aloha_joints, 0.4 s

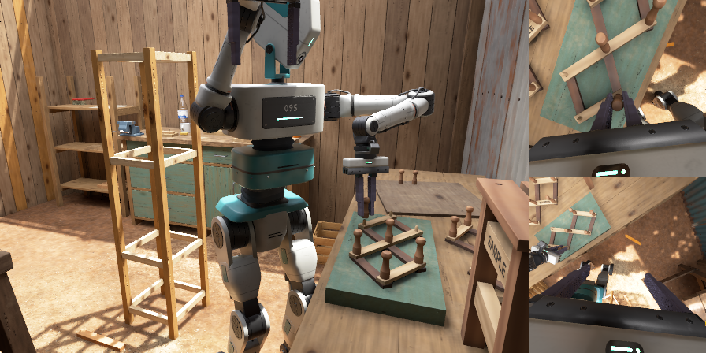R joints 164 -18 146 63 26 111 159, 405 -241 544, 0 0 -100, 0 -100 0, 128. L joints 96 44 -104 130 -102 76 68, 368 134 105, 16 -6 -99, -34 -94 0, 22. Torso joints 370. Base. Camera 1126 -659 515, -83 48 -27, 50 87 -1
[1.674, 0.769, -1.810, 2.273, -1.782, 1.325, 1.185, 0.17, 2.866, -0.322, 2.550, 1.099, 0.449, 1.944, 2.782, 1.00, 0.370, 0.000, 0.000, 0.000]

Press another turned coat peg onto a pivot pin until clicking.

[1.644, 0.764, -1.828, 2.267, -1.826, 1.309, 1.194, 0.00, 2.866, -0.322, 2.550, 1.099, 0.449, 1.944, 2.782, 1.00, 0.370, 0.000, 0.000, 0.000]
